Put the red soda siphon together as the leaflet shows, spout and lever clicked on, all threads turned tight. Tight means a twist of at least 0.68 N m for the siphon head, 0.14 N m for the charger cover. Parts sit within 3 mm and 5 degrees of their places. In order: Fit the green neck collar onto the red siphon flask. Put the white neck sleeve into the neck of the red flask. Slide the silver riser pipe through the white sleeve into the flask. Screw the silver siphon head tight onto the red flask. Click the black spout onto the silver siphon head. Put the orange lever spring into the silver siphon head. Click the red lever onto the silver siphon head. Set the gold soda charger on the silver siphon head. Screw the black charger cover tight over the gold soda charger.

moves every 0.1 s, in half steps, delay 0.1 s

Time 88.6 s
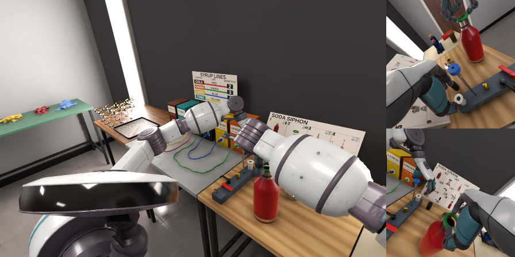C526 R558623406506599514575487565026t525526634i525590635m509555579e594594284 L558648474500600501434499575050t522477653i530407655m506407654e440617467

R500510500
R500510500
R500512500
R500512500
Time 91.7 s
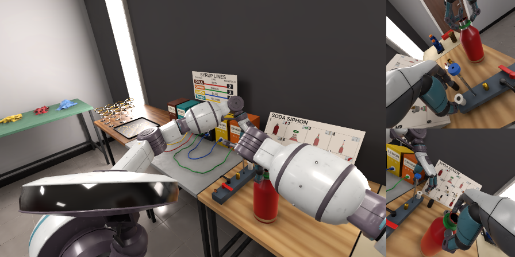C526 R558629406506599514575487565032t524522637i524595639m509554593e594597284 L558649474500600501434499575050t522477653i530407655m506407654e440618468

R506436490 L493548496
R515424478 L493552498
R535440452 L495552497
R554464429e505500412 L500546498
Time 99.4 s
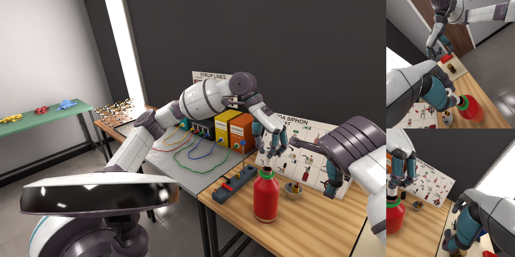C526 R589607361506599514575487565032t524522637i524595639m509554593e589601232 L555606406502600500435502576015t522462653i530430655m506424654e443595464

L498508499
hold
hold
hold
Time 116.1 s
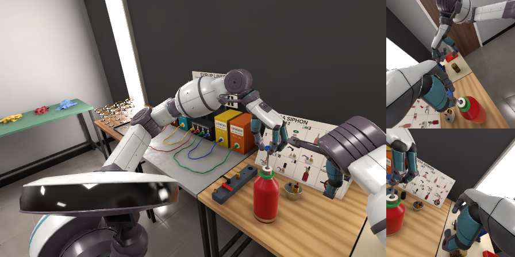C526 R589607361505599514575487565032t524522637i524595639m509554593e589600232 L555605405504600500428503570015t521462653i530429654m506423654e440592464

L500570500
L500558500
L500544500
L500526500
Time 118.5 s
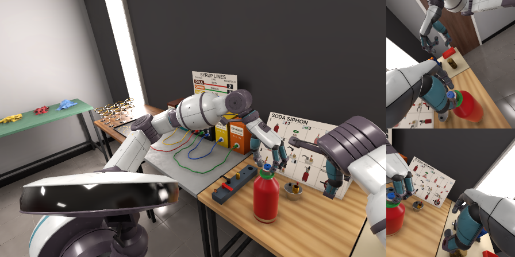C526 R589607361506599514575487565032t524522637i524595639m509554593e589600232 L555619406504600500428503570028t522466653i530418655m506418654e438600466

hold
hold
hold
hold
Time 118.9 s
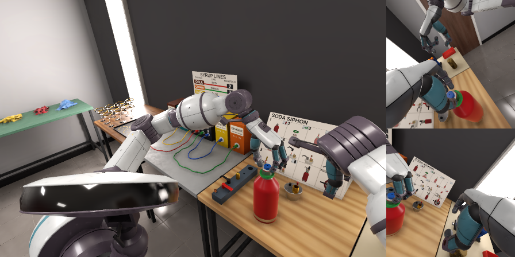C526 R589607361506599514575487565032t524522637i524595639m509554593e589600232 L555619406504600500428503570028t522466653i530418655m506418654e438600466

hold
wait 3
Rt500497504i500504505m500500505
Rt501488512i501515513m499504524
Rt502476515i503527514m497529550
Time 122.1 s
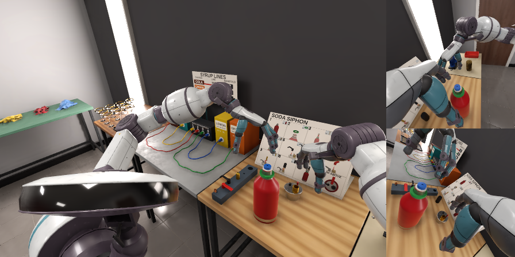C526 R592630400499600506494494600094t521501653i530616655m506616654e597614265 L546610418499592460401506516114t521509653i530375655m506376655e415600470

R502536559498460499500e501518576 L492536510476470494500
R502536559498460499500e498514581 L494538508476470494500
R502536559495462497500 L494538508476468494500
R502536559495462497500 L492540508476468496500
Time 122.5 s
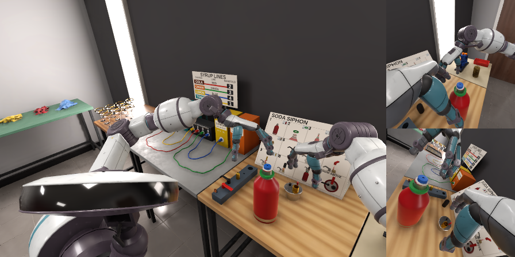C526 R592637411499600504466496594094t521501653i530616655m506616654e597617282 L545617420512584446401510493114t521510653i530375655m506375655e403607471

R503534561497460497500 L492538508476470496500
R502536559498462499500 L492538508476470494500
R502542549498468499500 L491540506476468494500
R501544537497476497500 L491540506476468494500
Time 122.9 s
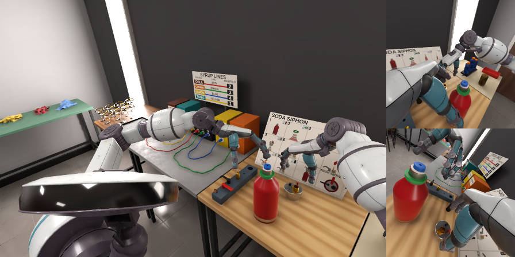C526 R593645423499600501442498581094t521501653i530616655m506616654e594621300 L545624421528573437405510470114t521510653i530375655m506375655e393612470

R501538520498486499500e491506529 L491538504476470496500
R500528508e497506511 L493538504476470496500
R502514500 L493540504476470496500e461508493
L494540501476470496500
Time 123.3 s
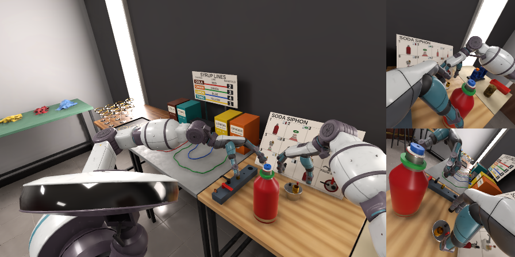C526 R593652427499600500435500576094t521501653i530616655m506616654e593623304 L544632422544561434414506449114t521510653i530375655m506375655e384614469

R500500500 L499536496480474495500
L504534491484480496500
L511526485491488498500
L515518484
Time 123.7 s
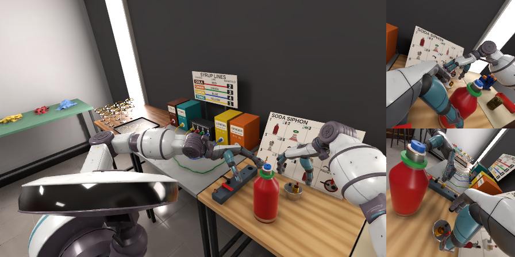C526 R593652427500600500435500576094t521501653i530616655m506616654e593623304 L544638421556550435424501435114t521510653i530375655m506375655e383618469

hold
L503502497
L500500500
hold
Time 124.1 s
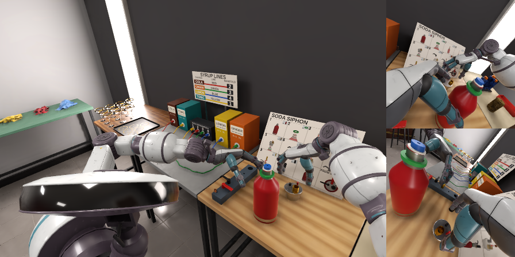C526 R593652427500600500435500576094t521501653i530616655m506616654e593623304 L546640419557550435425500434114t521510653i530375655m506375655e385619469

hold
R500518500 L511508485
R500536500 L521516470500502500500e531504507
R502554500 L531524457498502500500
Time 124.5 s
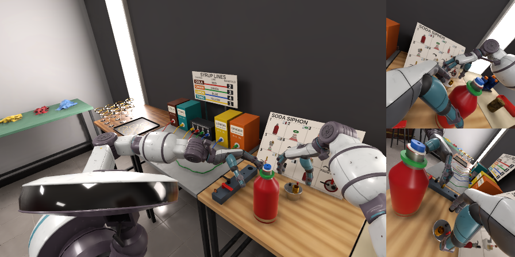C526 R593654427500600500435500576094t521501653i530616655m506616654e593625303 L547641417557550435425500434114t521510653i530375655m506375655e388620470

R504558501 L533524459
R502558501 L535528458
R500548500501500498500 L532528463
R500536500e502510491 L526522471
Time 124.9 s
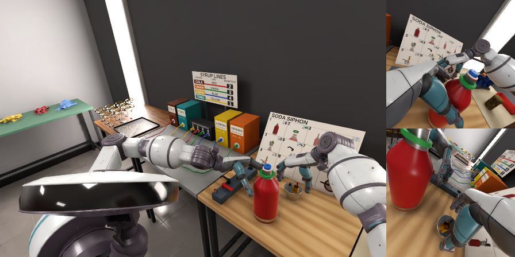C526 R594666427500600500435500576094t521501653i530616654m506616654e593631303 L554646409556550434424500435114t521510653i530375655m506375655e398625471

R500524500 L517516479e526510504
Le515502500
L503502497
hold
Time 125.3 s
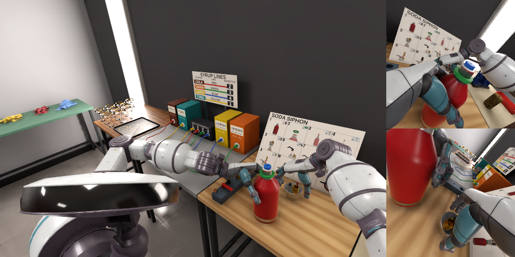C526 R594670427501600500435500576094t521501653i530616655m506616654e593632302 L557649405556550434424500435114t521510653i530375655m506375655e401626471

hold
hold
hold
R498502500t500502500i500496500m500496500
Rt500504500i500495500m500495500
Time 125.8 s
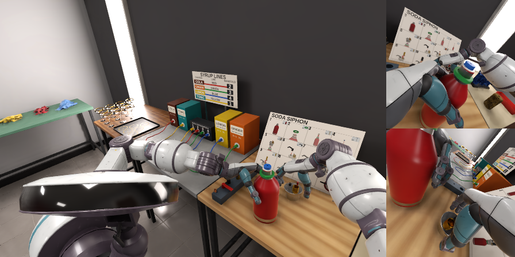C526 R594670427501600500435500576093t521501653i530615654m506615654e593632302 L557649405556550434424500435114t521510653i530375655m506375655e401626471

Ri500495500m500495500
Rt500504500i500495500m500495500
Rt500504500i500494500m500495500
Rt500504500i500494500m500495500
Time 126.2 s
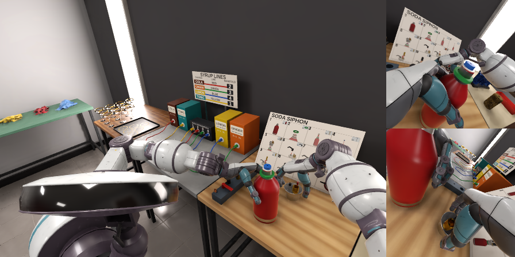C526 R593670427501600500435500576081t521506653i530608654m506608654e593632302 L557649405556550434424500435114t521510653i530375655m506375655e401626471

Rt500504500i500495500m500495500
Rt500504500i500495500m500495500
Rt500504500i500495500m500495500
Rt500504500i500495500m500495500
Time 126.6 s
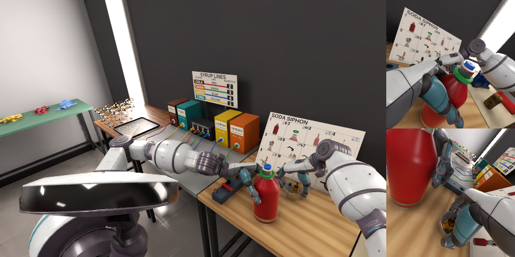C526 R593670427501600500435500576071t521510653i530601654m506602654e593632302 L557649405556550434424500435114t521510653i530375655m506375655e401626471

Rt500499500i501500500m500495500
Rt500504500i500497500m500499500
Rt501517499i500490499m500496499
Rt501529497i499483498m500493498
Rt502530496i500482497m500491498
Rt502531495i500479497m500488498
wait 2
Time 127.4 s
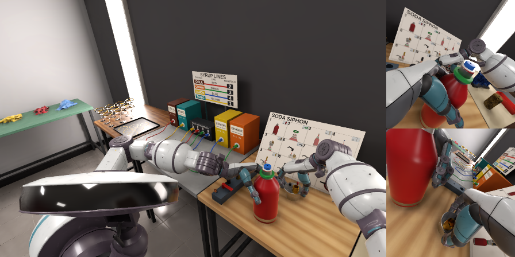C526 R593670427501600500435500576065t522513653i531598654m505599654e593632302 L557649405556550434424500435114t521510653i530375655m506375655e401626471

hold
R500480498 Lt500499500i500502500m500501500
R500458498 Lt500495500i500505500m500505500
R498438499 L498498500t500492500i500508500m500508500
R493430498500504500500 Lt500490500i500509500m500510500
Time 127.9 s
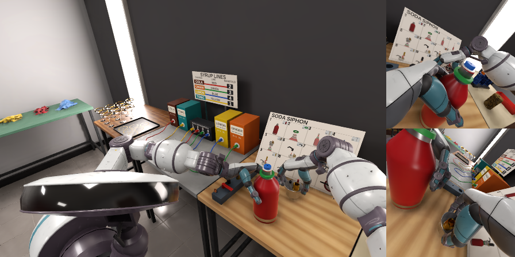C526 R593664427501600500435500576065t522513653i531598654m505599654e594629302 L557649405556550434424500435104t521504653i530381655m506380655e401626471

R486420493500514500500e505458488 Lt500490500i500510500m500511500
R478410487498526500500e509446469 Lt500490500i500510500m500511500
R473400482500532500500e509442463 Lt500489500i500511500m500499500
R468396481500534502500e507444463 L500498498t500496500i500501500m500501500
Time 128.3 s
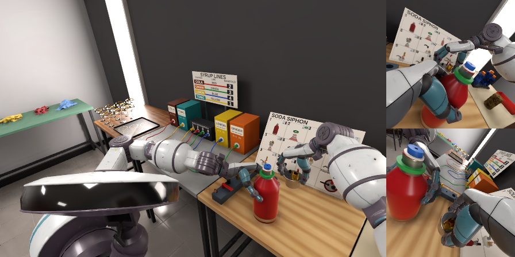C526 R589646425501600500447501585065t522513653i531598654m505599654e595620298 L557649405556550434424500435087t521496653i530390655m506387655e401626471

R468394481500534502500e504442466 Lt501485500i500507500m500506499
R468396481500536500500e501436471 Lt502474499i500515500m500511499
R468394481500536500500e498436476 Lt502470499i499519500m500512499
R467396482500534500500e495434481 L498498500t502469498i499521499m500514499
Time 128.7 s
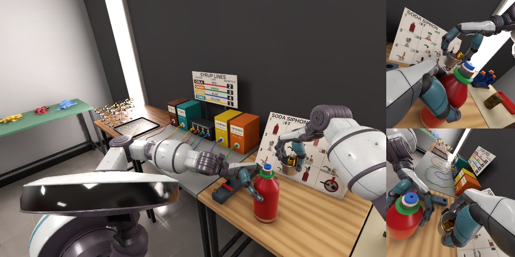C526 R583625421500600500470500595065t522513653i531598654m505599654e595607292 L557648405556550434424500435084t521494653i530391655m506388654e401626471

R467396482500534502500e492432484 Lt502469498
R466398480500536500500e489430482
R456412474500536500500e489436480 Li500520499
R442430467500536500500e488440478
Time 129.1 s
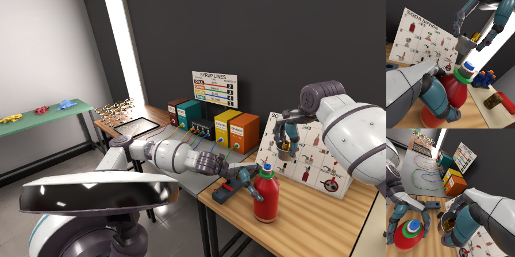C526 R576605417500600500495500600065t522513653i531598654m505599654e593593288 L557648405556550434424500435084t521494653i529391655m505388654e401626471

R428456458500536500500e490450469
R418480452500534500500e492458467
R425502457500528500500e495472470
R444516467500522500500e497482478
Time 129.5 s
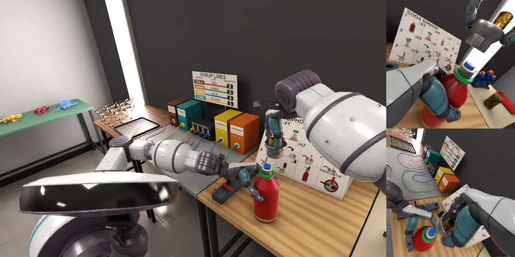C526 R560599409500600500519500598065t522513653i531598654m505599654e591585281 L557648405556550434424500435084t521494653i530391655m505388654e401626471

R469524483
R490522494
R500514500499500502500
hold
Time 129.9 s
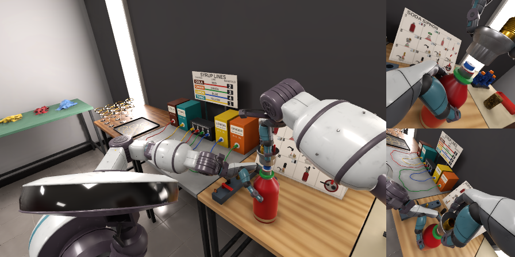C526 R557604407500600500524500597065t522513653i531598654m505599654e592585280 L557648405556550434424500435084t521494653i529391655m505388654e401626471

hold
hold
Rt501531496i499480497m501489498
hold
hold
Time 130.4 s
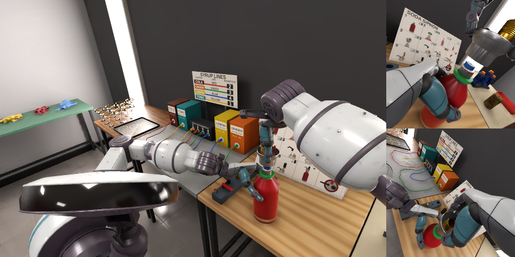C526 R557604407499600500524500597065t522513653i530598654m506599654e592585280 L557648405556550434424500435084t521494653i529391655m505388654e401626471

R500500500
R498504500
R498508500
R498510500
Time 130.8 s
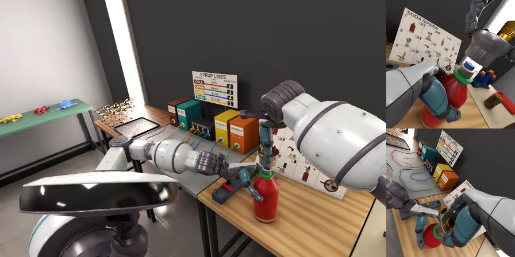C526 R556605407499600500524500597065t521513653i530598654m506599654e592586280 L557648405556550434424500435084t521494653i529391655m505388654e401626471

R500510500
R500510500
R500510498
R500510498
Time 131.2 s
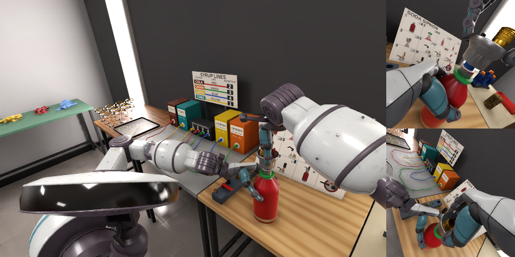C526 R556607407499600500524500597065t521513653i530598654m506599654e592587280 L557648405556550434424500435084t521494653i529391655m505388654e401626471

R500508500
R500508500
R500508500
R500510500
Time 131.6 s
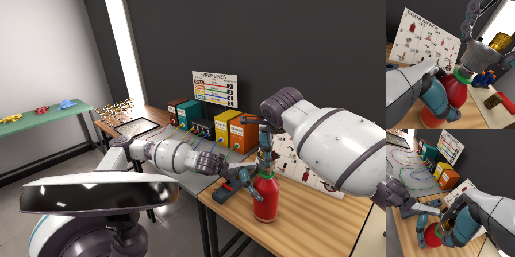C526 R556609407500600500524500597065t521513653i530598654m506599654e593588280 L557648405556550434424500435084t521494653i529391655m505388654e401626471

R500510500
R500510498
R500508498
R500510500
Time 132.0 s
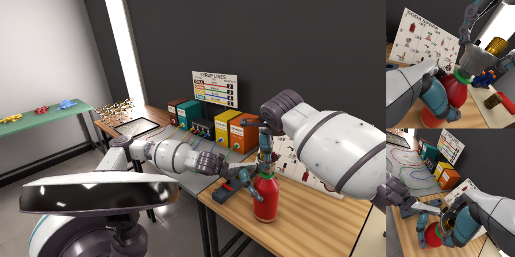C526 R556610407500600500524500597065t521513653i531598654m506599654e593589279 L557648405556550434424500435084t521494653i529391655m505388654e401626471

hold
R500500500500500500500 L500500500
hold
R500500500
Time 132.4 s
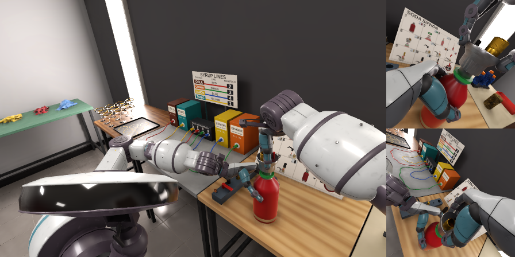C526 R556610407500600500524500597065t521513653i530598654m506599654e593589279 L557648405556550434424500435084t521494653i530391655m505388654e401626471

hold
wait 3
R500502500
R500506500
R500508500
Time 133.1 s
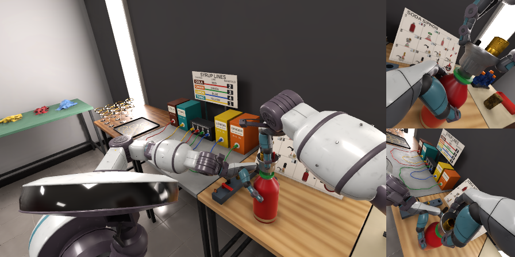C526 R556610407500600500524500597065t521513653i530598654m506599654e593589279 L557648405556550434424500435084t521494653i530391655m505388654e401626471

hold
R502510500t503532495
R502514500
hold
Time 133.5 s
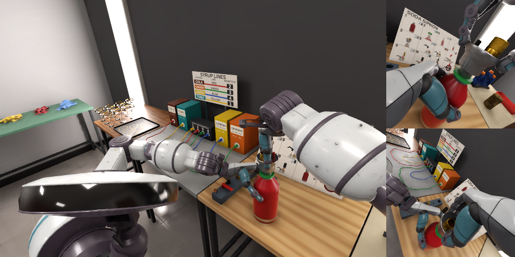C526 R556611407500600501524499597065t521513653i530598654m506599654e593589279 L557648405556550434424500435084t521494653i530391655m505388654e401626471

R500500500500500500500
R502500501498500500500
hold
hold
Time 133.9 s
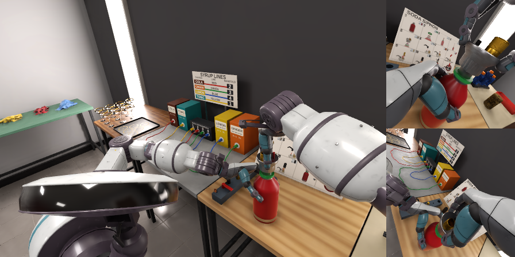C526 R556610407500600501524499597065t522513653i530598654m506599654e593589279 L557648405556550434424500435084t521494653i530391655m505388654e401626471

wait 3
R500502500
R500504500
R500502500
R502500500
hold
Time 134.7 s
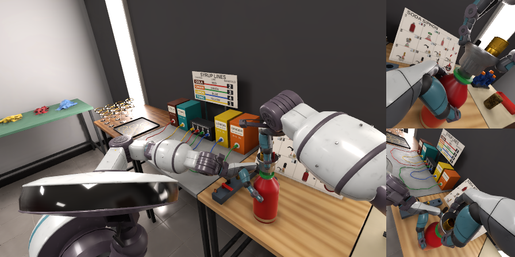C526 R556610407500600500524500597065t522513653i530598654m506599654e593589279 L557648405556550434424500435084t521494653i530391655m505388654e401626471

R502498500
R500498498
R498498499
R496496501
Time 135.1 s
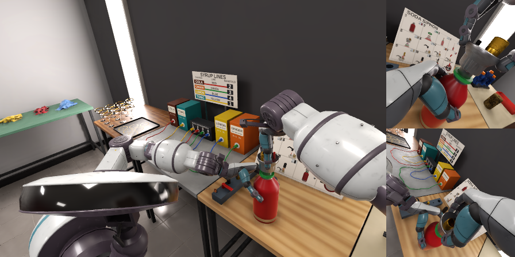C526 R557610407500600500524500597065t522513653i530598654m506599654e593589279 L557648405556550434424500435084t521494653i530391655m505388654e401626471

R497496503
R499498502
R500502500
R500504500
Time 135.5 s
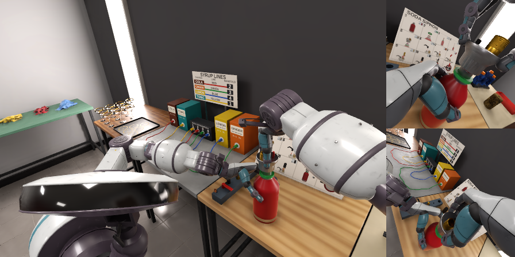C526 R556610407500600500524500597065t522513653i530598654m506599654e593589280 L557648405556550434424500435084t521494653i530391655m505388654e401626471

R500506500
R500506500
hold
hold
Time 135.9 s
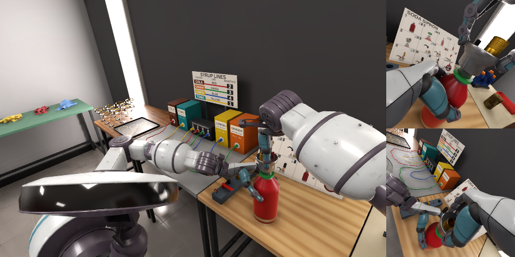C526 R556611407500600500524500597065t522513653i531598654m506599654e593589280 L557648405556550434424500435084t521494653i530391655m505388654e401626471

R504502501
R507502502
hold
R504498499
R501500498
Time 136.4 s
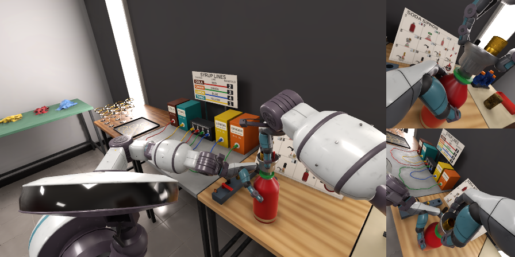C526 R557610407500600500524500597065t522513653i530598654m506599654e593589280 L557648405556550434424500435084t521494653i530391655m505388654e401626471

R502500500
R500498498
hold
R500500500
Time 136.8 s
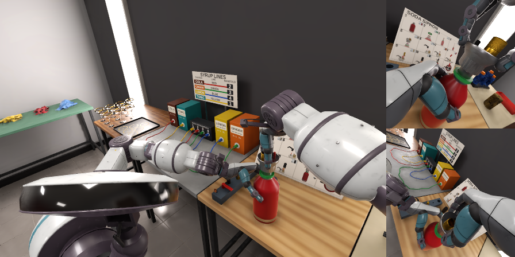C526 R557610407500600500524500597065t522513653i530598654m506599654e593590279 L557648405556550434424500435084t521494653i530391655m505388654e401626471

R500504500
R500506500
R500504500
R500504500
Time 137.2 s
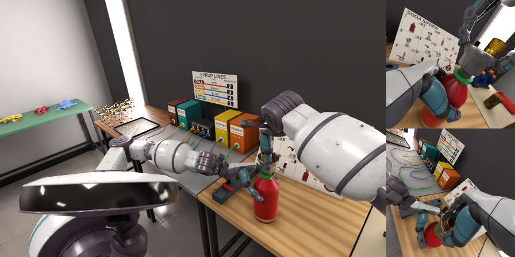C526 R557611407500600500524500597065t522513653i530598654m506599654e593590279 L557648405556550434424500435084t521494653i530391655m505388654e401626471

R500506500498502500500
R500508500
R500508500496500501500
R500506500497500503500
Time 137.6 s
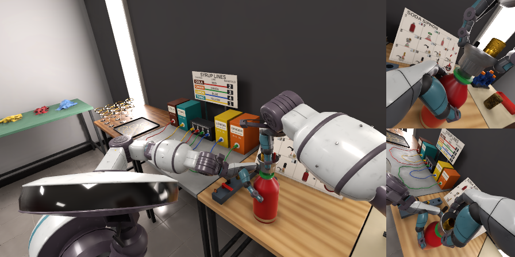C526 R557611407500600499524501597065t522513653i530598654m506599654e593590280 L556648405557550434424500435084t521494653i530391655m505388654e401626471

R500504502497500503500
hold
R500504500499500502500
hold
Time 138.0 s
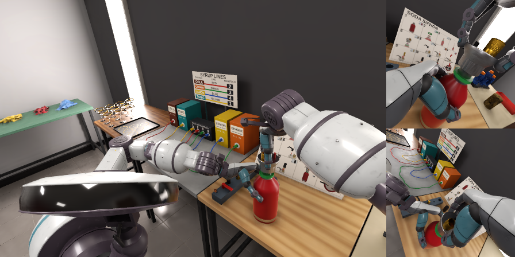C526 R557611407498600498524503597065t522513653i530598654m506599654e593590281 L556648405557550434424500435084t521494653i530391655m505388654e401626471

R500502498
hold
R500498500t501531496i498480497
R498494500
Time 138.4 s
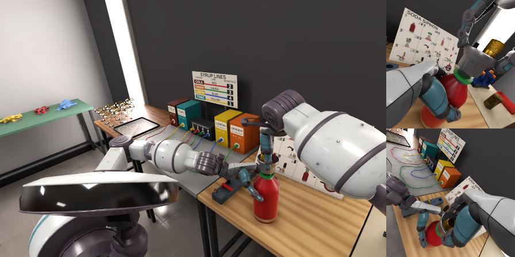C526 R557612407497600497525503597065t522513653i530598655m506599655e593590281 L557648405557550434424500435084t521494653i530391655m505388654e401626471

R498496500
R498502500
R500504500
R500506500
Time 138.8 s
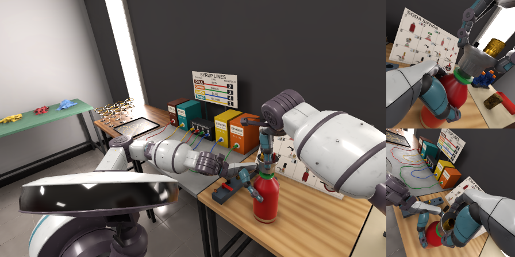C526 R557612407497600497524503597065t522513653i529598654m506599655e593590281 L557648405557550434424500435084t521494653i530391655m505388654e401626471

R500504500
R500506500
R500504500
R500506500
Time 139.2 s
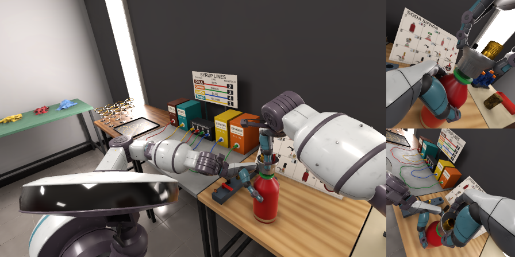C526 R557613407498600498524503597065t521513653i529598654m506599654e593591281 L557648405556550434424500435084t522494653i530391655m505388655e401626471

R502506500
R501508498502500500500
R500508498506500499500
R500506498508498498500
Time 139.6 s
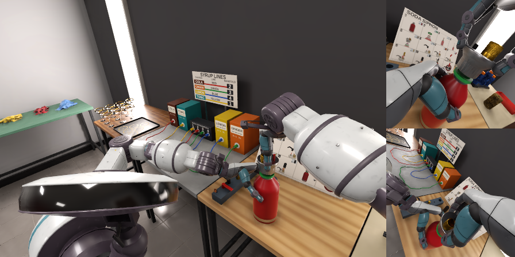C526 R557613407499600501524500597065t522513653i529598655m506599654e594592279 L557648405556550434424500435084t521494653i530391655m505388655e401626471

R500506500506498499500 L500500502
R500504502502500500500
R501506504496500499500
R500500502500500500500
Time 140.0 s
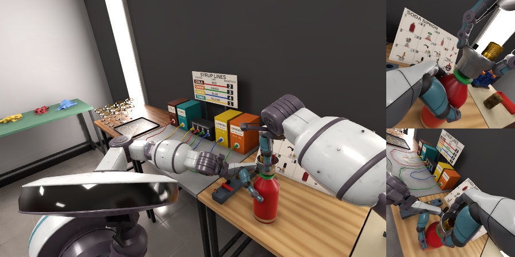C526 R556613407499600501524500597065t522513653i529599655m506599655e594592279 L557648405556550434424500435084t521494653i530391655m505388655e401626471

hold
hold
hold
L500500500
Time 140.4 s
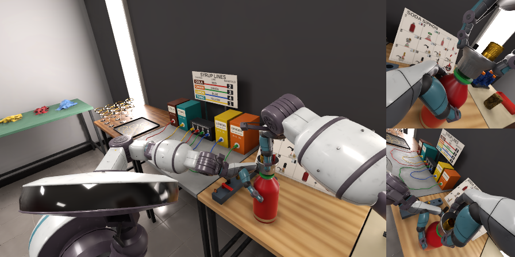C526 R557613407499600501524499597065t522513653i529599655m506599655e594592279 L557648405556550434424500435084t521494653i530391655m505388654e401626471

R500502500502510500500
R502502500502540500500t500531495m501488497
R502502501500566502500
R500502502500578502500
